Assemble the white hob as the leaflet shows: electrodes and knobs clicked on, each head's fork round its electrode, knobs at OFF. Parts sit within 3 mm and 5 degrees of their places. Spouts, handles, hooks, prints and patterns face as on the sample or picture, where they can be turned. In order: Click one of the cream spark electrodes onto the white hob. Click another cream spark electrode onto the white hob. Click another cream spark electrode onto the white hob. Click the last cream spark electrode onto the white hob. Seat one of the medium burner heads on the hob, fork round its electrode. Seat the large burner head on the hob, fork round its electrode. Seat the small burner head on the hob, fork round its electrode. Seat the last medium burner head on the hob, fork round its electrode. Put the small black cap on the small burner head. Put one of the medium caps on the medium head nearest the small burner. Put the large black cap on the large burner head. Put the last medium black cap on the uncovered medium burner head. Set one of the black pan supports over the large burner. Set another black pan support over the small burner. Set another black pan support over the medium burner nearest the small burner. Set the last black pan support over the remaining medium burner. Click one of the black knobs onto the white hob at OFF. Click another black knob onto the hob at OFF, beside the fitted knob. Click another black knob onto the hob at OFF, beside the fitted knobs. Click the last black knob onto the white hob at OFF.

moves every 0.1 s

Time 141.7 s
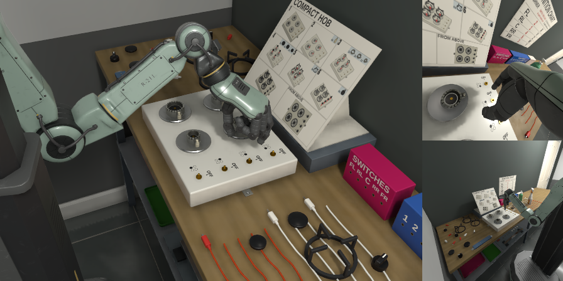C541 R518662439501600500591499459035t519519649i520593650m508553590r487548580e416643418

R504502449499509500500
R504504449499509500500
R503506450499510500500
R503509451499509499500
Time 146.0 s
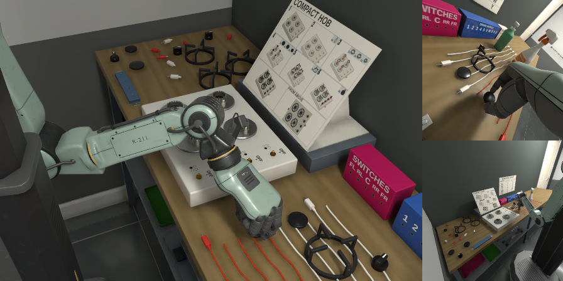C541 R519676387502600498573497432018t519530648i520579650m509554576r486551567e410645407

R481478536500493500500
R480479540501492501500
R479481541501491501500
R478484542501491501500
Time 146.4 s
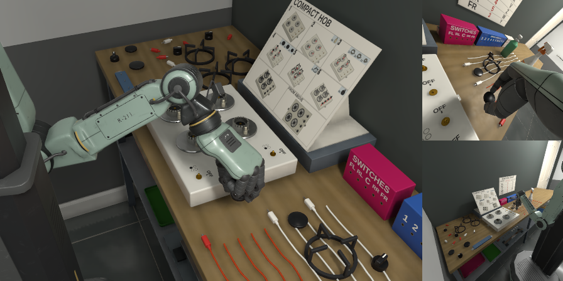C541 R511666404502600499581497441018t519530648i520579650m509554576r486551567e404645409

R477486544501491501500
R477489545501490500500
R477492545501490500500
R476495545501490501500
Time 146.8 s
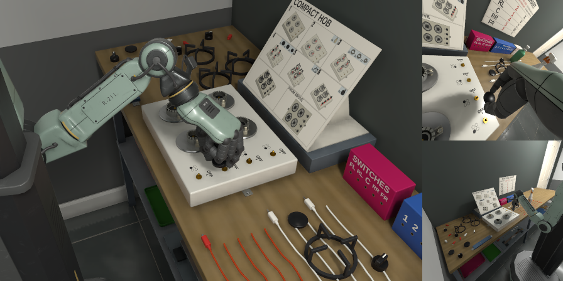C541 R501661424503600499588497453018t519530648i520579650m509554576r486551567e398646410

R477497545501490501500
R477500545501491501500
R477502543501491501500
R481504536501492501500
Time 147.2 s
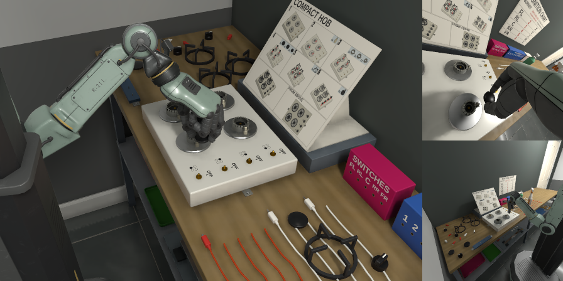C541 R492661441503600499593497464018t519530648i520579650m509554576r486551567e395646410

R486505528501494501500
R491504517501496501500
R496502508
hold
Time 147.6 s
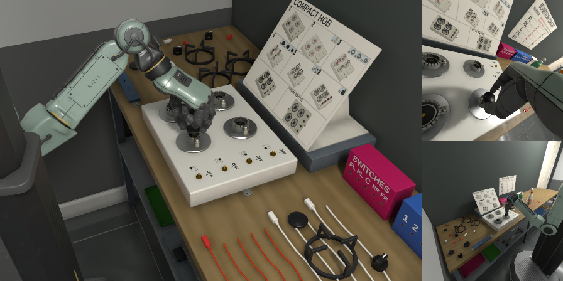C541 R486662452502600500596498472018t519530648i520579650m509554576r486551567e394646410

R500500501
hold
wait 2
R499503500
R499506500501499499500
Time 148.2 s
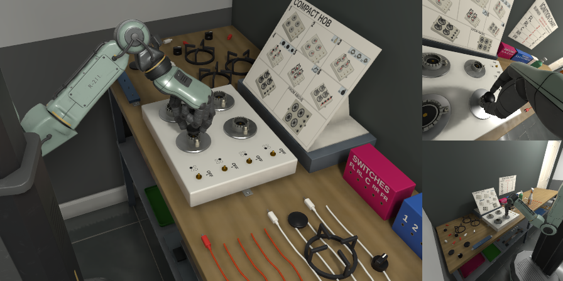C541 R486663452502600500596498472018t519530648i520579650m509554576r486551567e394646410

R499507500
R499507500
R500506501
hold
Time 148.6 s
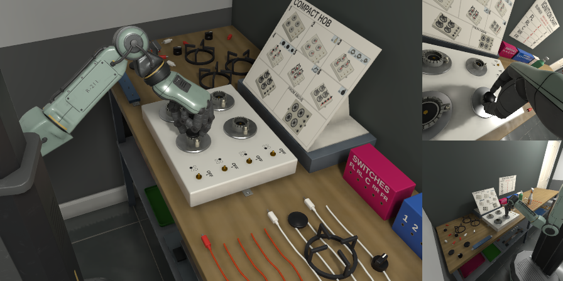C541 R486666452503600501596498473018t519530648i520579650m509554576r486551567e392646408

R500501500
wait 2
Rt501505499i501496499
Rt499500500i500499500
Rt500499500i500501500
Rt500499500
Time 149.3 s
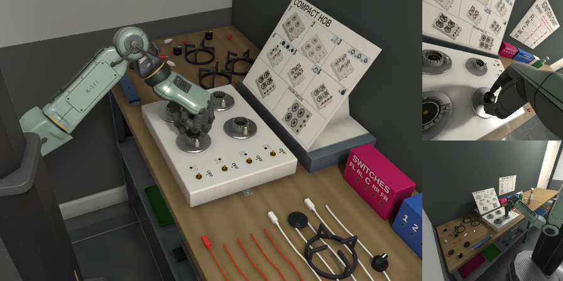C541 R486666452503600501596498473019t519529649i520580650m509554576r486551567e392646408

Ri500501500
Rt500499500i500501500
Rt500495500i499505500m500500501r500500501
Rt500492500i499509500m500499506r500498506
Rt501495500i500507500m500499507r501497508
Rt501499500m499500507r501497508
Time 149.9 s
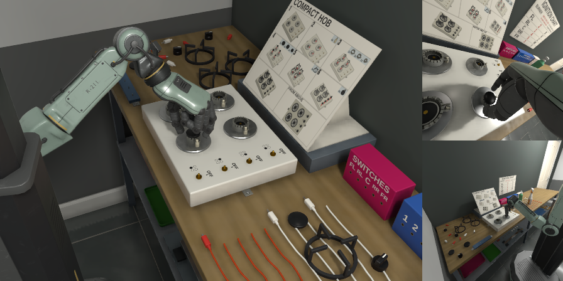C541 R486666452503600501596498473029t519522649i519588650m509553579r486550571e392646408

Rm499500507r500499506
Rm500499506r500500504
hold
Rm500500502
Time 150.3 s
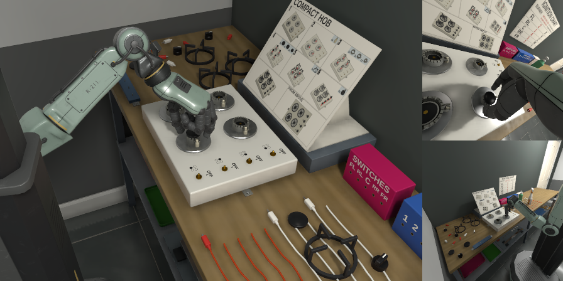C541 R486666452503600501596498473029t519523649i520590650m508552588r486548579e392646408

Rr500500501
Rm500500501
hold
R500499500t500496500i500503500
R501497499t500493500i500507500
R505492496t500491500i500508500
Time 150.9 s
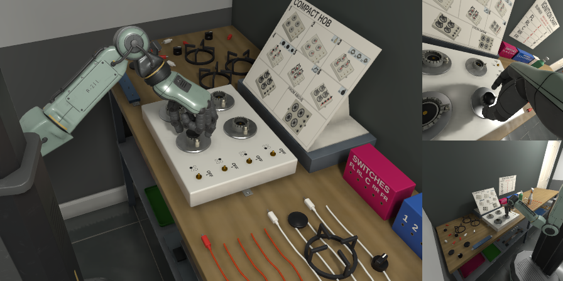C541 R486665452503600501596498473036t519518649i520595650m508552589r487548580e392646408

R511485491500501500500t500494500
R519482483500502500500
R528484475499502500500
R535490469499503500500
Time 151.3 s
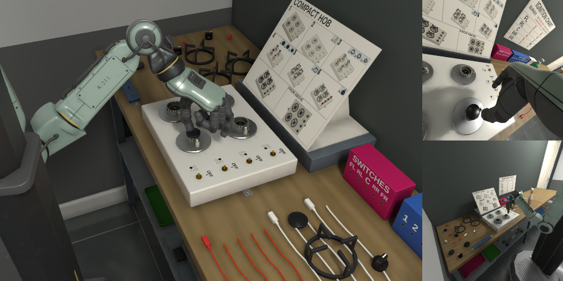C541 R496658443502600501595498470042t519514649i520598650m508552589r487548580e398646412

R538498466499503500500
R539505464499503500500
R539507464499503499500
R539509464499503499500
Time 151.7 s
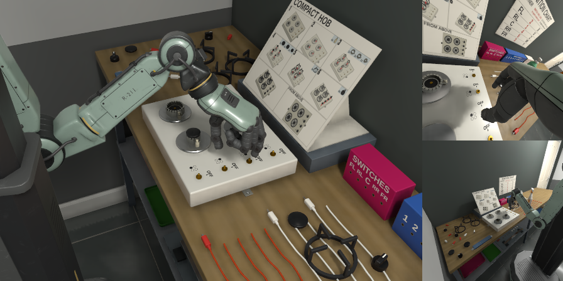C541 R511660428502600500594498467042t519514649i520598650m508552589r487548580e408645413

R539510465499504499500
R539513465500504499500
R538516466499503499500
R536520467499503499500
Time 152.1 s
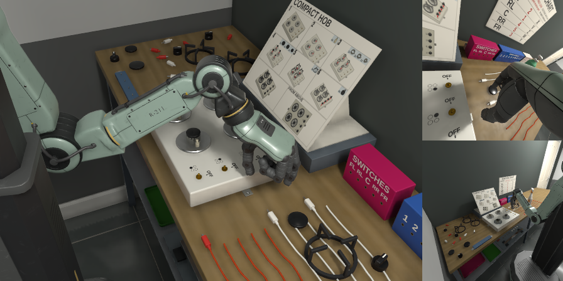C541 R531667411501600500592499462042t519514649i520598650m508552589r487548580e419642411

R535524468499503499500
R531524472
R526521477499502499500
R518516484
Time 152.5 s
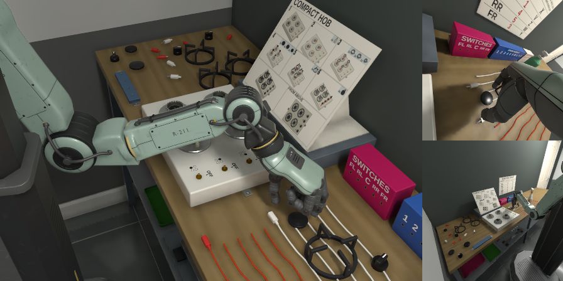C541 R543676398501600499591499458042t519514649i520598650m508552589r487548580e429639408

R510509492500501499500
R503504498
R501501500
hold
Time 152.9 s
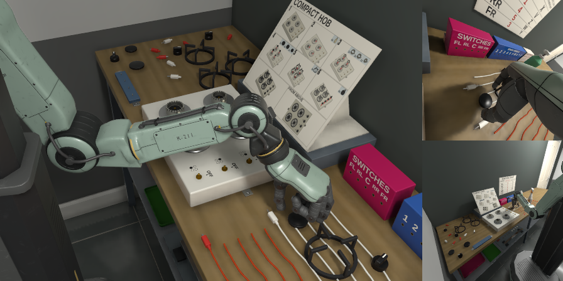C541 R545678397502600499591498458042t519514649i520598650m508552589r487548580e430638407

hold
hold
hold
R500504500t500505500i499497500
R500508500t500509500i499493500
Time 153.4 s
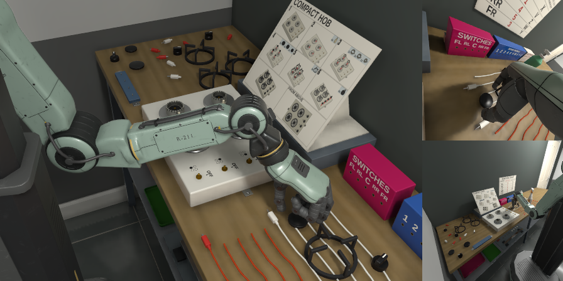C541 R545679397502600499591498458041t519515649i520598650m508552589r487548580e430639407

R499513500t500511500i500490500
R500514500t500511500i500489500
R500509500t500510500i501489500
R500503500t500509500i501489500
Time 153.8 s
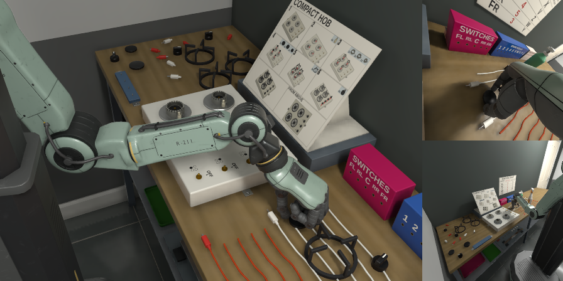C541 R545683397502600499591498458024t519526649i519586650m508552589r487548580e430639407

R499502500t500499500i500498500
Rt501503499i501495499m500500499r500500498
Rt501507498i501491497m500499496r500500496
hold
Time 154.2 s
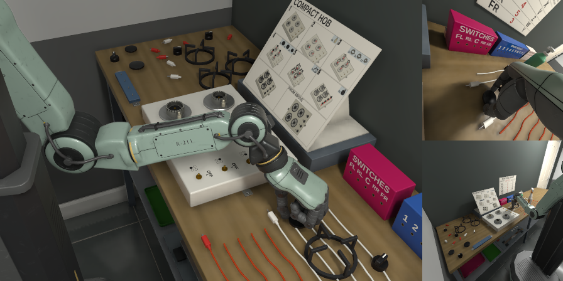C541 R545683397502600499591498458023t519526649i520584650m508552587r487548577e430639407

Rt501510498i501490498m500500496r500500496
Rm500500496r500500497
Rm500500496r500500497
Rm500500496r500501497
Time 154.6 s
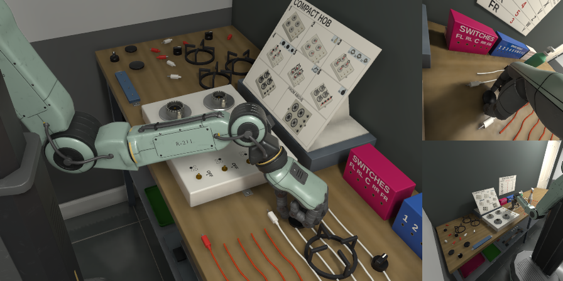C541 R545683397502600499591498458022t519526648i520584650m508552582r487548573e429639407

hold
Rm500500496r500501497
hold
R500501500m500501497r500501497
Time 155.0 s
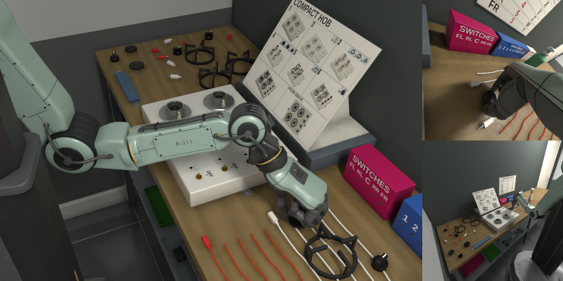C541 R545683397502600499591498458022t519526648i520584650m508552578r487550570e429639407

R500499501
R499493502
R498486505499499500500m500501499r500502499
R494479514500497500500
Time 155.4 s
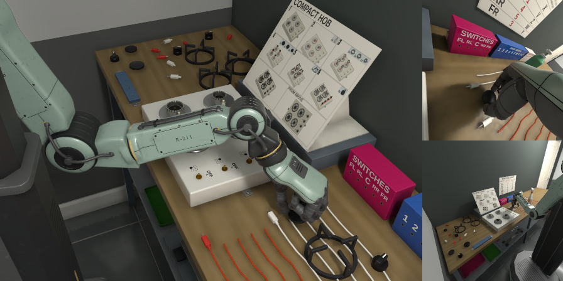C541 R544679399502600499591498459023t519526648i520584650m508553576r487551568e429639408

R489475524500495500500
R485473533500493500500
R483473540500491500500
R481476544500491501500
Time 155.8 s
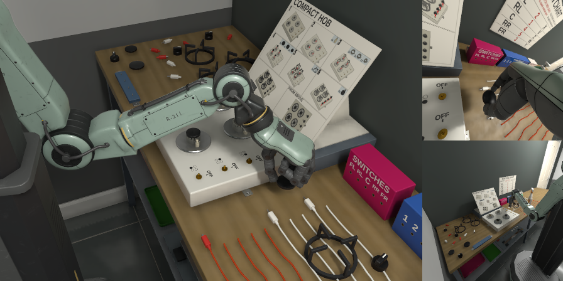C541 R538667415503600499595497470023t519526648i520584650m508554576r487552567e426640411

R480481546501490501500
R479486548501489501500
R479489549501489501500
R479492550501489501500
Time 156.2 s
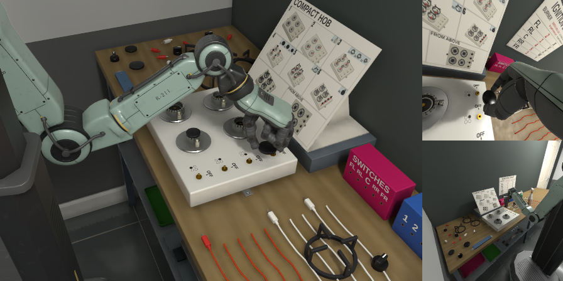C541 R529661436502600500599498485023t519526648i520584650m508554576r487552567e422641415

R478495550500489501500
R478499549500490501500
R479501548501490501500
R482504541501491501500
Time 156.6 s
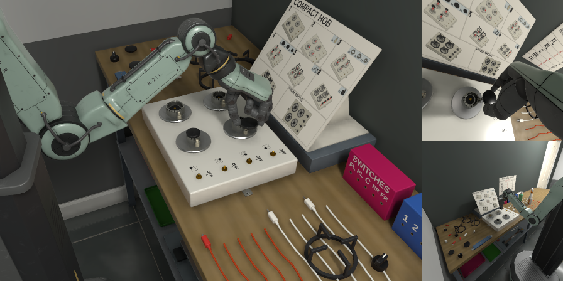C541 R521661455502600499600498499023t519526648i520584650m508554576r487552567e419642420

R486505532501493500500
R492504520501495500500
R496502509
R499500503
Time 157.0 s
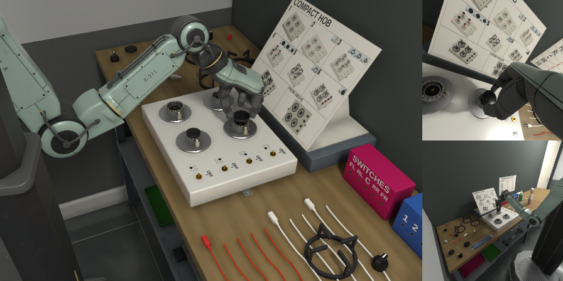C541 R516663465501600500600499506023t519526648i520584650m508554576r487552567e417642422

R500500501
hold
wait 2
R500502500501499501500
R499505499
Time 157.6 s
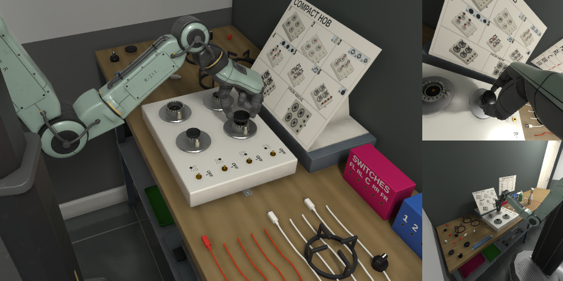C541 R517663465501600501600499507023t519526648i520584650m508554576r487552567e417642422

R499507499
R500508500
R500506500
R500503500
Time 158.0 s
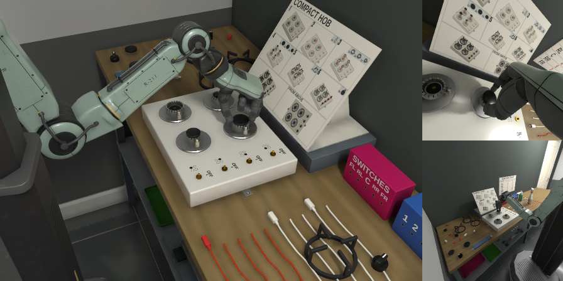C541 R516666465500600501600500507023t519526648i520584650m508554576r487552567e416642421

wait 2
Rt500505499i500495499
R500501500t500499500i500499500
Ri500501500
hold
Rt500499500i500501500
Ri500501500
Rt500495500i500505500m500500501r500500501
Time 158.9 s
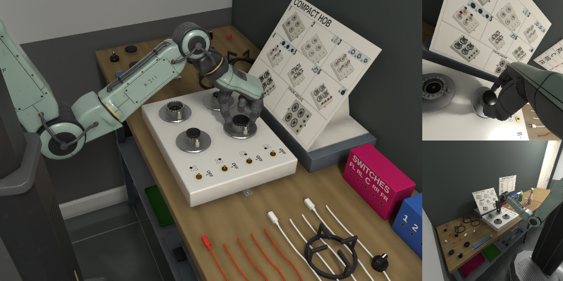C541 R516666465500600501600499507027t519524648i520586650m508554576r487552567e416642421

Rt500493500i500508500m500499506r500498505
Rt500495500m500500507r500499506
Rt500498500m500500507r500499506
Rm500500507r500499506
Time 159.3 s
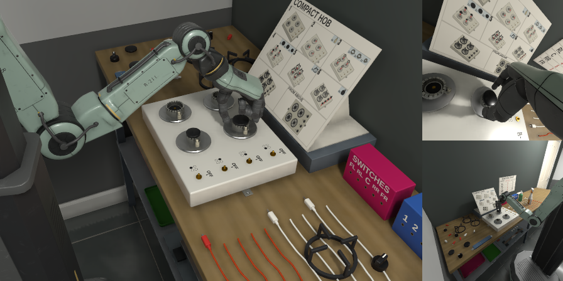C541 R516667465500600501600499507036t519518648i519594650m508553584r487551574e416642421

Rm500499506r500498505
Rr500498504
Rm500500502
hold
Rr500500501
hold
R500499500t500497500i500503500
